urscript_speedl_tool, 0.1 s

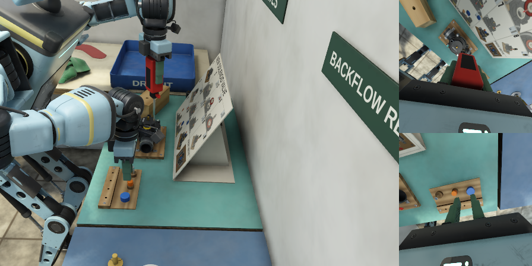R -147 612 732, 0 100 0, 4 0 -100, 24. L -103 435 978, 0 100 0, 59 1 -80, 42. Base. Camera 703, 4 54 84, 100 -8 0

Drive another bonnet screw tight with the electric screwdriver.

speedl(in_tool([0.000, 0.000, 0.000, 0.00, 0.00, 0.00]), a=5) # right
rq_move(199) # right
speedl(in_tool([0.016, 0.010, 0.053, 0.00, 0.00, 0.00]), a=5) # left
rq_move(181) # left
set_base([0.000, 0.000, 0.00])
